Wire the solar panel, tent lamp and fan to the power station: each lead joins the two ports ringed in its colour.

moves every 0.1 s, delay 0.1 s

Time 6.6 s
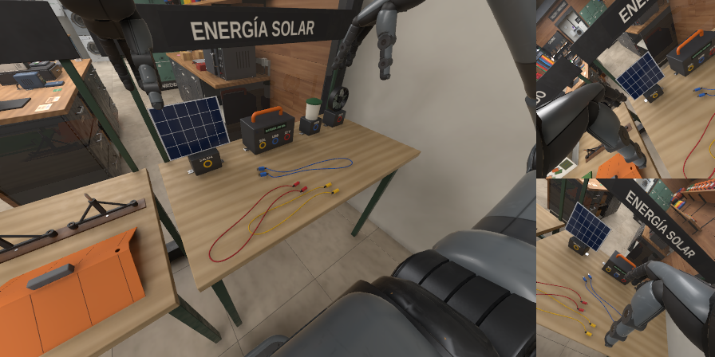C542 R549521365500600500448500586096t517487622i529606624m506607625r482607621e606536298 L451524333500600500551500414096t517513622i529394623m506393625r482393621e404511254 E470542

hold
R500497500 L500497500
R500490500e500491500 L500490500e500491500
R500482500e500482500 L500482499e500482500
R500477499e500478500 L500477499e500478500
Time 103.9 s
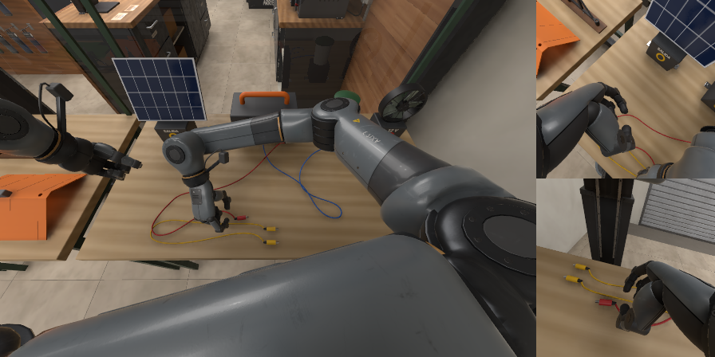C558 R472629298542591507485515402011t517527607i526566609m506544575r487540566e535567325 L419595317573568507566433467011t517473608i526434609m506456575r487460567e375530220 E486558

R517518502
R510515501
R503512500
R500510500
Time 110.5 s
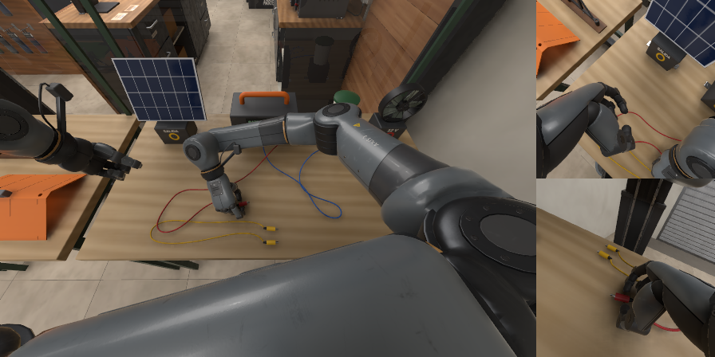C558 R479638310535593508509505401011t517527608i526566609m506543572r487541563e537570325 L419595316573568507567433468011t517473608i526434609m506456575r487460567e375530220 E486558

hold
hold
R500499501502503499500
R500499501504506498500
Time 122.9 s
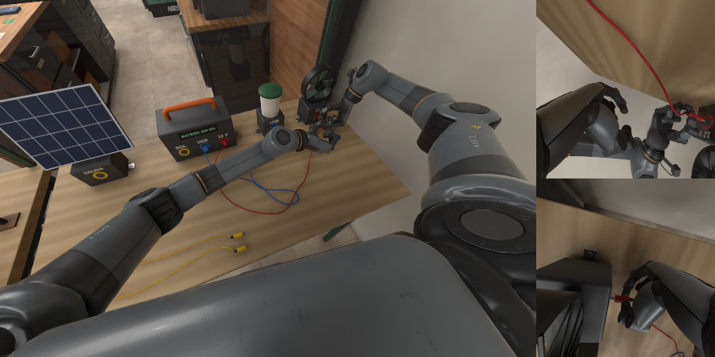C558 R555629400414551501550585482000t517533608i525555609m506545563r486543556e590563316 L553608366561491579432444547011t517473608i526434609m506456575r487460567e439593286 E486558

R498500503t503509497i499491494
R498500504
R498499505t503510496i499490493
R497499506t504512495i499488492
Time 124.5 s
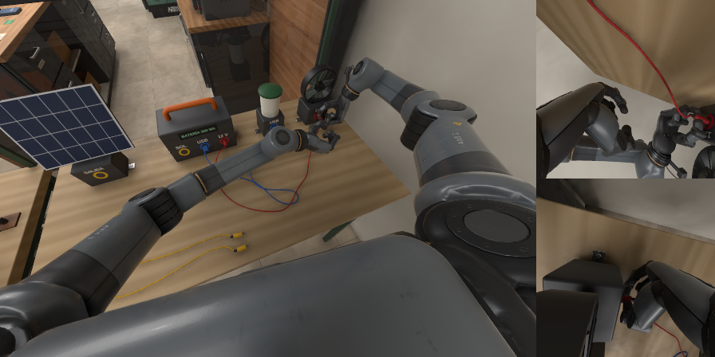C558 R554628404414551501550585482000t514535607i525555609m506545563r486543556e583564320 L552608366561491579432444547011t517473608i526434609m506456575r487460567e438593286 E486558

R499500499
R500499499 L501500500
hold
Rt508515493i499483487
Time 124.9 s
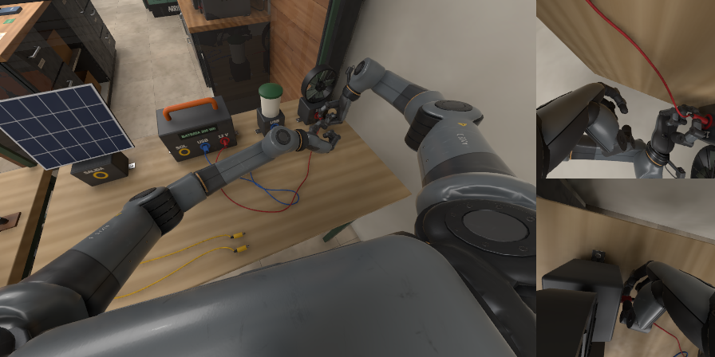C558 R554628403414551501550585482000t515535607i525555609m506545563r486543556e585564319 L553608366561491579432444547011t517473608i526434609m506456575r487460567e439593286 E486558

R499500500t507511495i499486490m500500499
Rt506507497i499490493
Rt506508497i499489493
Rt503505499i500494497
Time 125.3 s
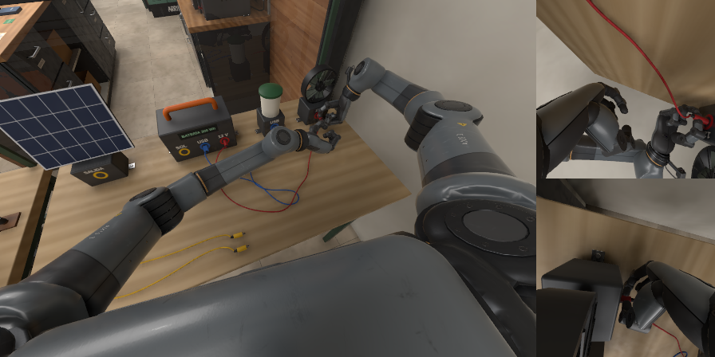C558 R554628403414551501550585482000t516534608i525555609m506545563r486543556e585564319 L553608366561491579432444547011t517473608i526434609m506456575r487460567e439593286 E486558

Rt499501500i500499500m500500501
R500500501t499500500i500501500
Rt500499499i500502499
Rt501498499i500503499
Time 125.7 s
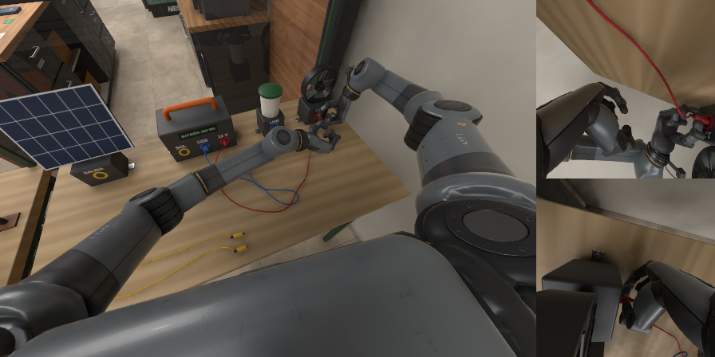C558 R554628403414550501549585482001t515533608i525556609m506545563r486543556e584564319 L553608366561491579432444547011t517473608i526434609m506456575r487460567e439593286 E486558

Rt501497500i500503500
Rt501492501i501509500m500499504r500499504
Ri501507500m500500506r500497506
Rt501497500m500500506r500498508
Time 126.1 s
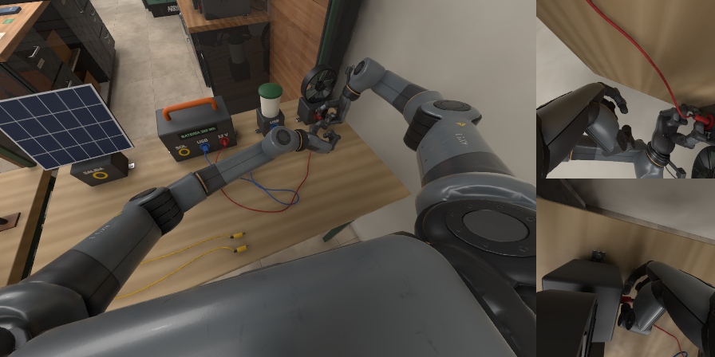C558 R554628403414551501550585482009t516528608i525562609m506544565r487542558e584564319 L553608366561491579432444547011t517473608i526434609m506456575r487460567e439593286 E486558

Rm500500506r500499506
Rt501502499m500499505r500500505
R500500499m500499504
R501500498m500500503
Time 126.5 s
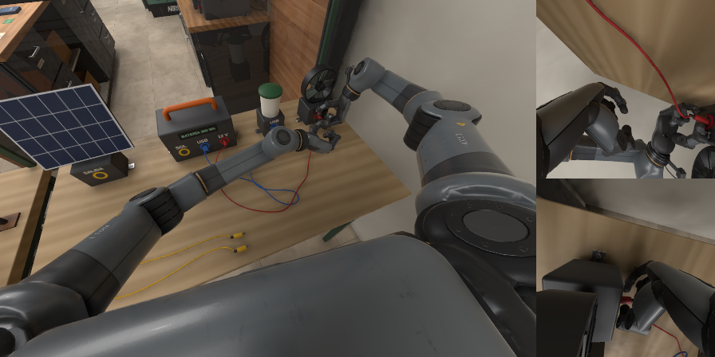C558 R554628403414551501550585482011t517527608i526565609m506544573r487540565e584564319 L553608366561491579432444547011t517473608i526434609m506456575r487460567e439593286 E486558

R501500497
R501500497m500500501
hold
hold
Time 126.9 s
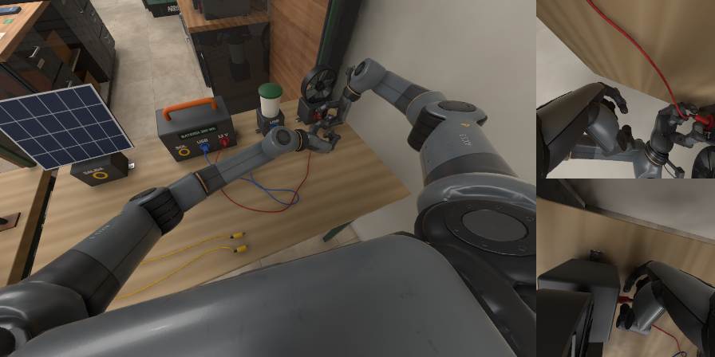C558 R554628402414551501550585482011t517527607i526565609m506544575r487540566e586564319 L553608366561491579432444547011t517473608i526434609m506456575r487460567e439593286 E486558

hold
R506497493 L489499495501501501500
R513492485 L476497491503503503500
R517484483 L466496488504504505500
R516477483501499500500 L462495486504505506500
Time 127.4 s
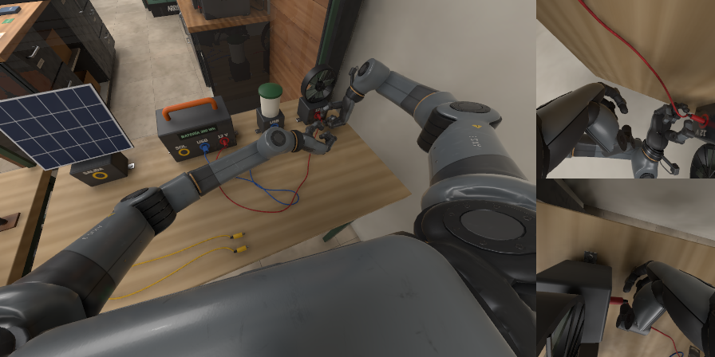C558 R558626398414551501550585482011t517527607i526565609m506544575r487540566e594560313 L546607363564491577435441547011t517473608i526434609m506456575r487460567e428592285 E486558

R510472478503496500500 L459496486504505506500
R503471473505492499500 L458496486504506506500
R492475470508488498500e526473476 L458495485504506506500
R483481469510486497500 L458495485505506507500
